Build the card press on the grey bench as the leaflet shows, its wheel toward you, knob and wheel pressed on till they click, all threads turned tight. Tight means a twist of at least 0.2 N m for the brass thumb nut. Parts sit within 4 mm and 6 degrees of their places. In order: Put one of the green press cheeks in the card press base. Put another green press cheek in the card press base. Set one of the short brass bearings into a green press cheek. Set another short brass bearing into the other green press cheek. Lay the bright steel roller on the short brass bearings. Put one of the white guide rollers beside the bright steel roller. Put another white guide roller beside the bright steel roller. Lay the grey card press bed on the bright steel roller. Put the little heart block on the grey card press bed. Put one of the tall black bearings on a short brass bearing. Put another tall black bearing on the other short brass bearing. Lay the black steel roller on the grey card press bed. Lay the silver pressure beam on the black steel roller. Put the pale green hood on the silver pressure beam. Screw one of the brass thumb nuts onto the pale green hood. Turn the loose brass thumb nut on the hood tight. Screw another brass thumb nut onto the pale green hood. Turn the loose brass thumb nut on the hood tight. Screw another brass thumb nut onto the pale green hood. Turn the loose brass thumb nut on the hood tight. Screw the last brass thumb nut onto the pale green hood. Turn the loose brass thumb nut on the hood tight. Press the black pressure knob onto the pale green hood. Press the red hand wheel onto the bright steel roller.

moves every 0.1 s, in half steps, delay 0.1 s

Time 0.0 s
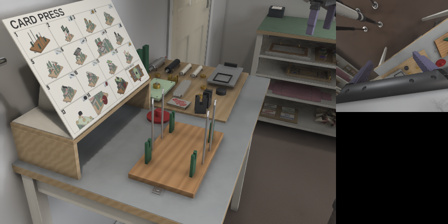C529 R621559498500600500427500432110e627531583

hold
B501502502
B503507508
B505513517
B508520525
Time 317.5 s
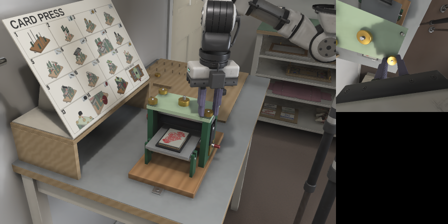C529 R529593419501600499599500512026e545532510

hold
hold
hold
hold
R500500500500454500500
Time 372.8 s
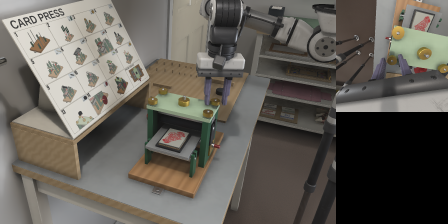C529 R536593435501600500403501477035e544549524

R500500500498384499500
R500500500500384500500
R500500500500384500500e500498500
R500500500500386500500e504484501
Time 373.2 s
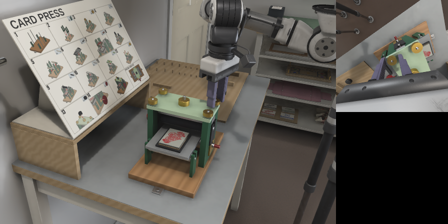C529 R536593435501600500453500412035e544549524

R500500500500386500500
R500502500501384498500e499502497
R500500500501384498500e502492501
R500498500500384500500
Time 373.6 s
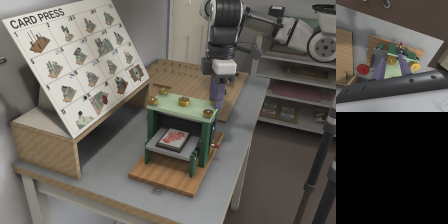C529 R536593435501600500533500406035e544548524

R500500500498384499500
R500502500500384500500
R500500500500392500500
R500500500500430500500
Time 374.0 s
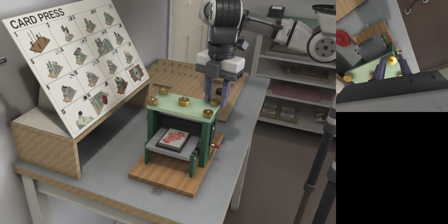C529 R536593435501600500592499460035e543553524

hold
R500500500500496500500
R500500500500500500477
hold
R500500500
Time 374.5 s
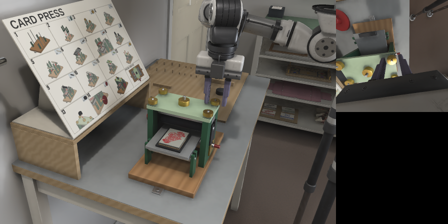C529 R536593435501600500596499471035e543553524

hold
hold
hold
R500500500500508500500
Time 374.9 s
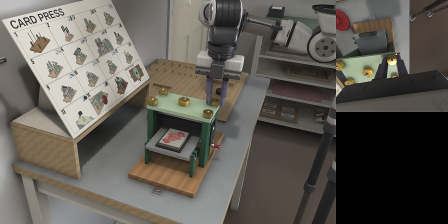C529 R536593435501600500596499471024e543553524

R500500500500544500500
R502500501500582500500
R502500501500604500500
R501500498500608500500
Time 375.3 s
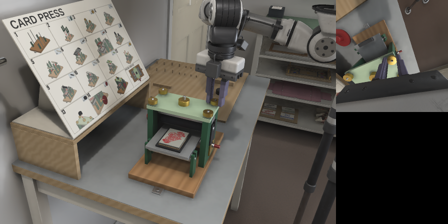C529 R536593435501600500571500429023e544550525

R501500498500608500500
R501500498502608501500
R501500498502608501500
R501500498500608500500
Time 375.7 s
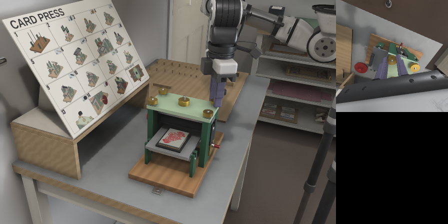C529 R536593435501600500500500400023e545544525

R501500498500608500500
R501500498500608500500
R501500498500608500500
R501500498500608500500e509472499
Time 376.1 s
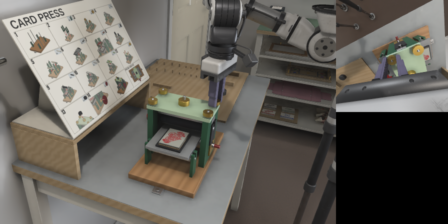C529 R536593435501600500430501429023e548538525

R501500498500608500500e501496498
R501500498502608501500
R501500498502608501500e499502497
R501500498500608500500e498506499
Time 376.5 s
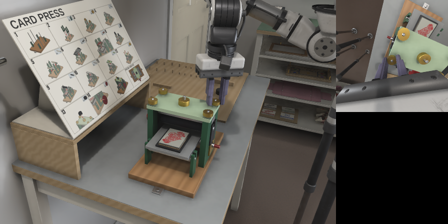C529 R536593435501600501400501499023e548536525

R501500498499608502500
R501500498499608502500e498502499
R501500498499608502500e497506501
R501500498500608500500e501496498
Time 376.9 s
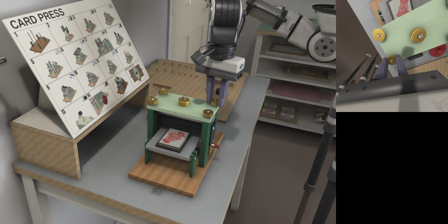C529 R536593435501600500428501570023e548536525

R501500498500608500500e499502497
R501500498502610501500
R501500498500612500500e496510499
R503500499500612500500e498506499
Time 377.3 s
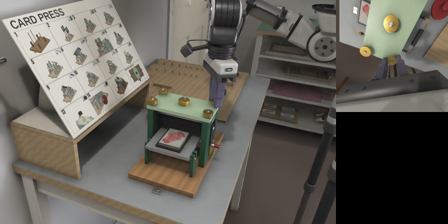C529 R536593435501600501497499600026e548536525

R501500498500610500500e502496501
R501500498500602500500e499502497
R500500500500566500500
R498500499500528500500e496508499
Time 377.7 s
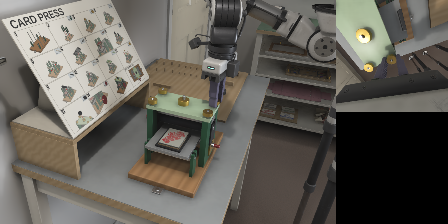C529 R536593435501600500559499581025e548537525

hold
hold
R498500499500546500500
R498500499499584502500
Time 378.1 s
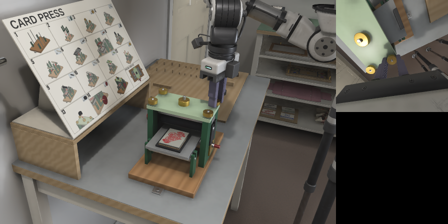C529 R536593435501600500569499572025e548536525

R500500500500566500500
R500500500500526500500
hold
hold
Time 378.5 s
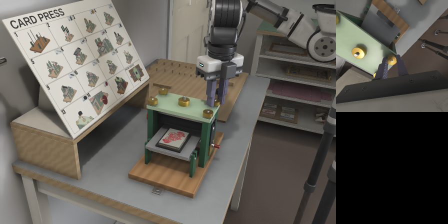C529 R536593435501600500588499548024e549533525

R500500500500498500516
hold
hold
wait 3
R500496500
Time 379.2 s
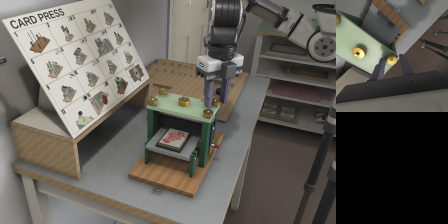C529 R536593435501600500587499549040e549533525

R500480500
R502464505
R508462532500496500500e516490527
R514472564500492500505e527500558
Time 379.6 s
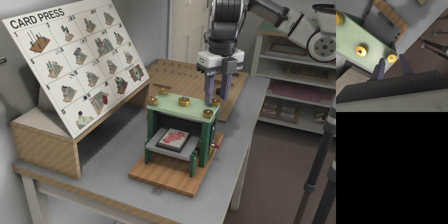C529 R536588436501600500587499549040e551531527

R517498586500488500500e534512579
R521524594500486500508e540522588
R522538596500486500500e545530590
R521540598503486499503e551534591
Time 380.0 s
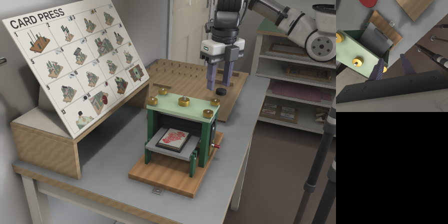C529 R540589454500600499583500556048e560535546

R522538596503486499500
R521536592500486500500
R521534587500488500500
R520534585501488498503
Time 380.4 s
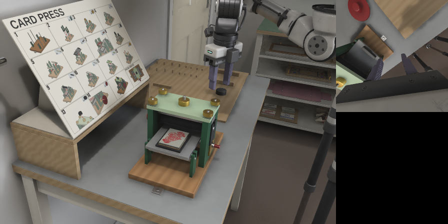C529 R544597473500600499576500564051e573542563

R518532582501490498500
R517530580500490500500e570538554
R518530576502490501500e570540549
R517530574502490501500e571534541
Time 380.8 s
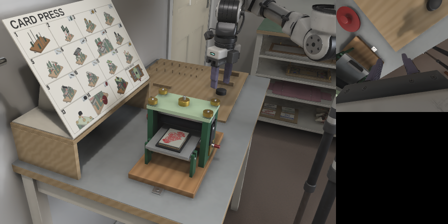C529 R548604490500600499571500570054e588550575

R516528571500490500500
R515526567500490500500
R516526565501490498500
R515526562503492499500
